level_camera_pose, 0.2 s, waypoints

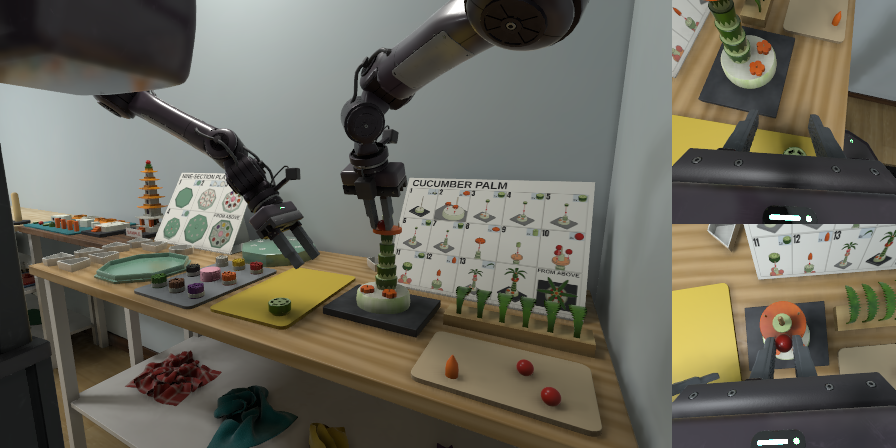R 90 122 700, 22 90 36, 86 0 -52, 20. L -62 191 695, 60 76 -25, -38 0 -92, 61. Base. Camera 1095, 0 18 98, 100 0 0
R523530425522590536586500448020 L484548424560576475462500408061 B500500500

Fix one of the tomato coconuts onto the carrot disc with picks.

R523531425522591536586500448017
